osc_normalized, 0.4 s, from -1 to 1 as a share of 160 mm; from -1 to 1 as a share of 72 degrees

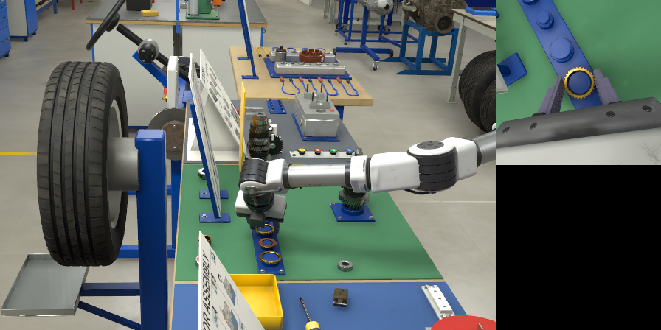R 861 -57 29, -18 -55 -82, -95 32 0, 49. Base. Camera 1024 1284 748, -8 -92 -38, -100 7 4

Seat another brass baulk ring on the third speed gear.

[-0.006, -0.002, 0.137, 0.000, 0.000, 0.000, 0.30, 0.000, 0.000, 0.000]
